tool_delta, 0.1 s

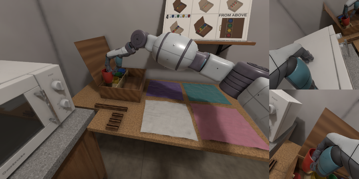R -135 249 615, -25 96 9, -91 -26 33, 1, tips 22 51 152, 29 72 154, 6 72 154. L -487 115 153, 0 100 0, 20 0 -98, 119, tips 21 14 152, 30 -130 154, 6 -130 154. Base. Head -12 31. Camera 1328, 0 52 85, 100 0 0

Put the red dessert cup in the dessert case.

R503497501501501499499t502516494i500487495m500492496 L500500500 B500500500 E500500
